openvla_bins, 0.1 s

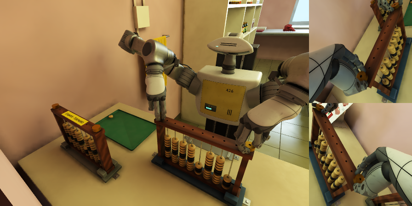R 22 41 602, 6 86 51, -4 51 -86, 20, tips 16 33 134, 26 68 135, 7 70 135, -11 45 61. L 265 116 443, 7 87 49, 96 -20 21, 20, tips 16 -32 134, 26 -68 136, 6 -68 135, -11 -46 60. Base. Camera 577, -6 -87 -49

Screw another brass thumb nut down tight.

128 128 128 130 162 149 13 128 128 128 128 128 128 128 128 128 128 128 128 128 128 128 130 164 147 12 128 128 128 128 128 128 128 128 128 128 128 128 128 128 128
